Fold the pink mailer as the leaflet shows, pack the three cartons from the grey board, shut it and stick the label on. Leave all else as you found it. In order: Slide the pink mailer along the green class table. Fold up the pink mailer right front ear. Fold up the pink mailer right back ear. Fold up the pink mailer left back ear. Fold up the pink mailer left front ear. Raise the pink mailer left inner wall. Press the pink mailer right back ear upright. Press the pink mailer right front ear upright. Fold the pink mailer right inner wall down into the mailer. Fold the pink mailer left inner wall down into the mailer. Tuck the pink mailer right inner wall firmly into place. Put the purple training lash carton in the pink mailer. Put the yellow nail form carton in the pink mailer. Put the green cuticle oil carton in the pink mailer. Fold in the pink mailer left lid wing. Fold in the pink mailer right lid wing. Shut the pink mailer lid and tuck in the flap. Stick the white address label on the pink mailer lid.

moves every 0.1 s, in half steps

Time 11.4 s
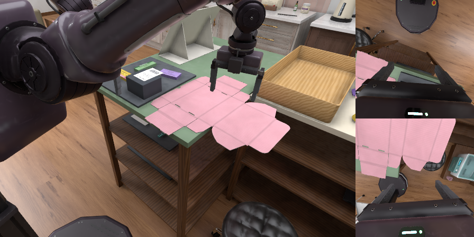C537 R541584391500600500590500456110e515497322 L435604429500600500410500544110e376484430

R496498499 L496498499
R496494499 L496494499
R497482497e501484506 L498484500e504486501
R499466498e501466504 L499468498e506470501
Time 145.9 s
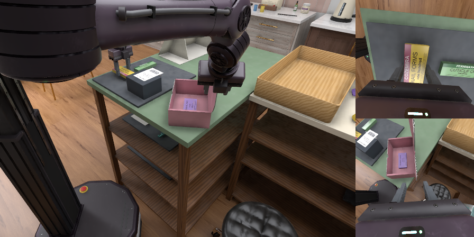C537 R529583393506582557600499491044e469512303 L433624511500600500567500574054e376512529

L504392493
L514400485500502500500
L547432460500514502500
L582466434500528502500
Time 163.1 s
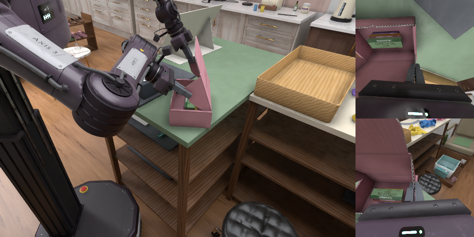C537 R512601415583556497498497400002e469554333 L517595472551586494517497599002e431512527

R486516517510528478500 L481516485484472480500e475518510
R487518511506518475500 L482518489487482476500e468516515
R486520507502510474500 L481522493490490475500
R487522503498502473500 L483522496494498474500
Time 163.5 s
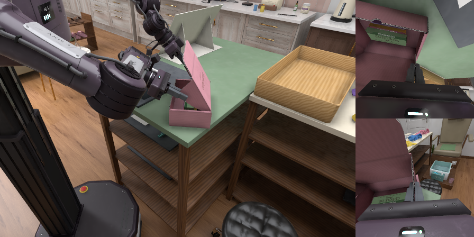C537 R510605418591539485482505402002e471553345 L514599470567574496500506600002e423517530

R488522499496496474500 L482522500500504473500
R491520496492492475500e514472543 L483522502504508476500
R491518494491492477500e509476539 L487520503505510479500
R495512495493494486500 L494512501505508487500
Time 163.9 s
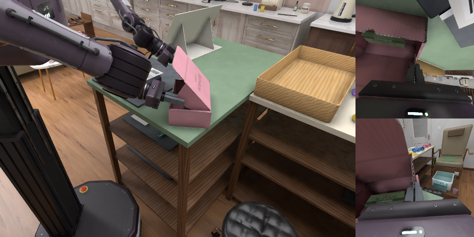C537 R508609418597521488487503401002e473548353 L510604471580560494505504600002e418520531

hold
hold
hold
hold
L497500497500500500514
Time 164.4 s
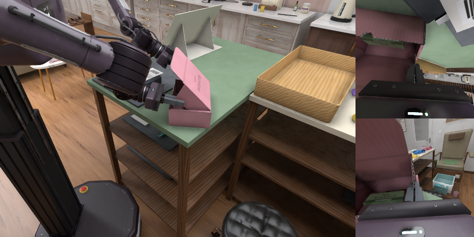C537 R507610418598519489488502401002e473548354 L510605472581558493506502600002e418521531

hold
hold
hold
L499498498
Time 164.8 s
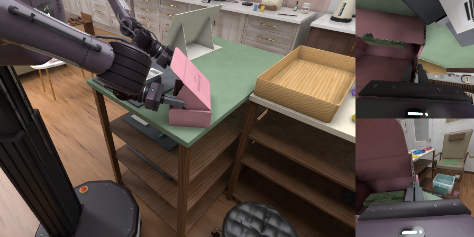C537 R507610418598519489488502401002e473548355 L510605471581558493507503600016e418521531

hold
L481482503502502500500
L447456514506506501500
L439444520511518505516
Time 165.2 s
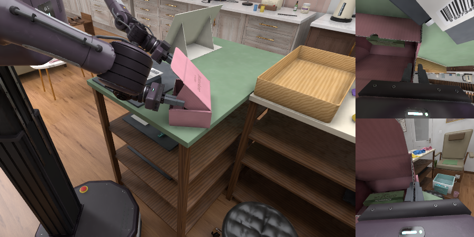C537 R508610418598519489488502401002e473548355 L503599473580560492511500599016e410518532

L458450521521536513500
L474458520528550521531
L480458522532558528500
L483456519536562531540
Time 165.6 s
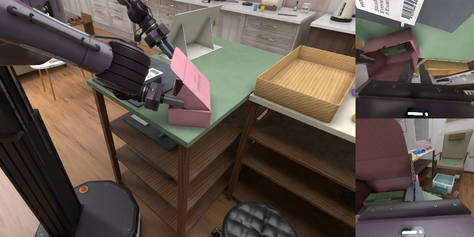C537 R507610418598519489488502401002e473548354 L497589478563575478549484586032e394513533

L500454500538564532538
L518452476538564532540
L537452451538564532500
L547454435538564530529e685456453
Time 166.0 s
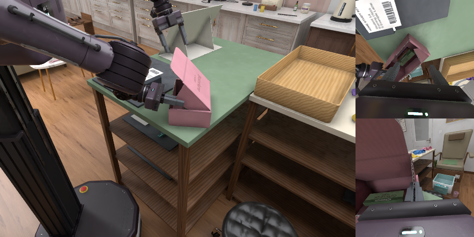C537 R507610418598519489488502401002e473548354 L502579472532592478587481546086e416511532

L548456429536564529500e679442426
L545456433534560529516e661426399
L540466436533556527500e634416382
L536476439530550522500e604414371
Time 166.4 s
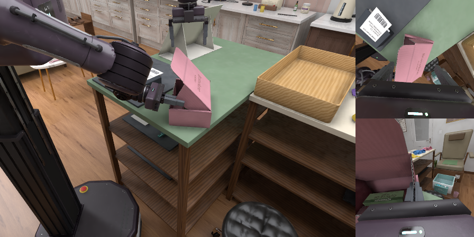C537 R508610418598519489489502401002e473548355 L513572458504600495600496500109e451495512

L521504449519530513500e565446401
L503532462507510504500e533488450
L486550482e515516487
L476554496
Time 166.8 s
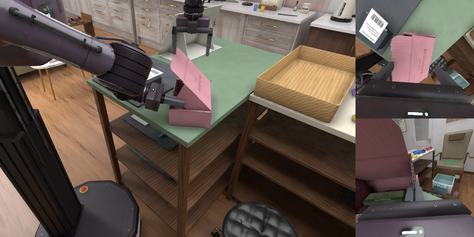C537 R508610417598519489488502401002e473548355 L513579452499600501600501491110e460490499

L477556501
L488562497
L501564494
L514562493
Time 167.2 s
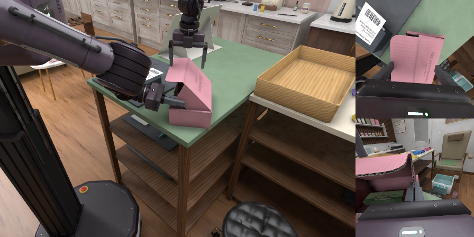C537 R508610417598518488488501401002e473548355 L511592452498600500600502490110e461496500

L524556494
L534548494
L530544495
L516542496e512520484
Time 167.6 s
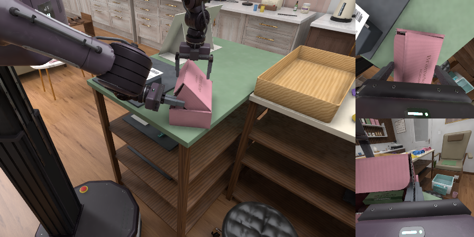C537 R508610417598518488488501401002e473548355 L517603451498600500600502491110e466502495

L494540499e506516493
L481532502
L482520500
hold
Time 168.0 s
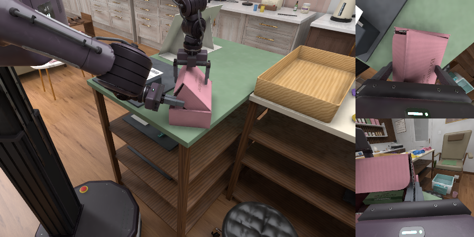C537 R508610417598519488488501401002e473548355 L515608451501600500600499491110e466504496

hold
hold
R498498500502498500512
hold
hold
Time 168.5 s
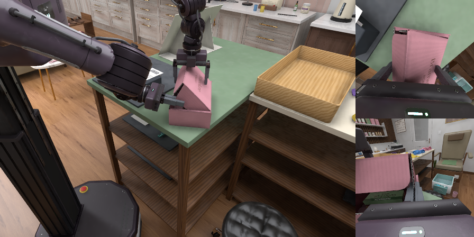C537 R507610417597519488488501401002e473548355 L515608451502600500600499491110e465504496

hold
hold
hold
R486498499501500504500
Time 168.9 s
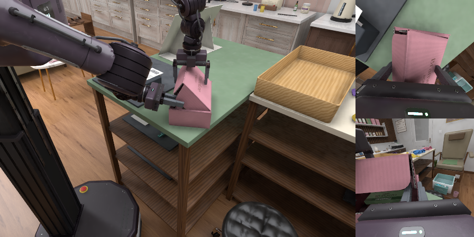C537 R507610418598519489488502401014e473548355 L515608451502600500600498491110e465504496

R452494503499500512500
R432490494500502525500
R437484462503502540500
R454480435506500553500 L494508501
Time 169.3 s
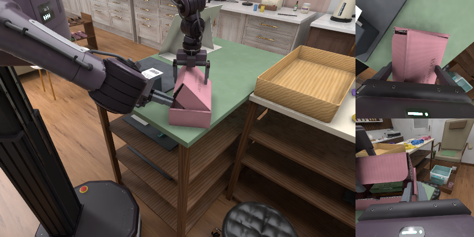C537 R495608415592538488487500401014e470554343 L515608451502600500600498491110e465504496

R467478418506500559500 L494512501501504504500
R487474419502492552500e407544358 L493518502501506504500
R520472435490472533500 L491520504
R544470455483454519500 L486522505
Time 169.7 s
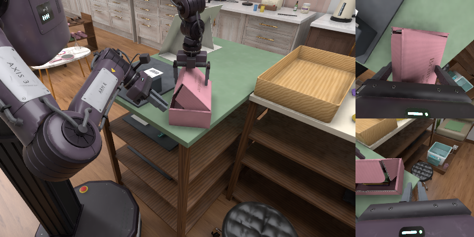C537 R493602399572569495498496400014e453562313 L515609451503600500599497488110e465505496

R547474468480452514500 L484522506
R543476476481458510500 L482522506500502508500
R540476481484462506500e411558517 L480522507
R540476481484462504497e404568555 L480524507
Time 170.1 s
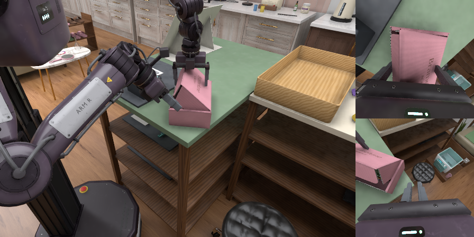C537 R503597393565576509532484407014e432573309 L515610451506600499599494488110e464505498

R535480482484462506500e411574602 L478526507
R530486487482462508500e430564641 L476526506
R527490492482462508500e453544666 L476526506
R520492495484466508500e473520652 L478524507
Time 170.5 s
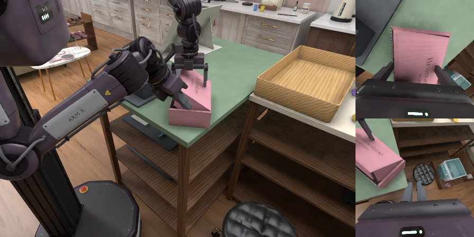C537 R510594390556581518559476423011e415587338 L514611451507600499599493488110e464506498

R509494498490480506500e487504579
Re492500508
hold
Re497502481
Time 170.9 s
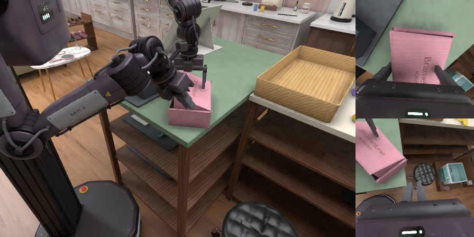C537 R511594389552583520567475430011e411587348 L513613452504600499599496487110e464506498

L489512503
Re496500483
L491508504
R498500500498496500497e498500491
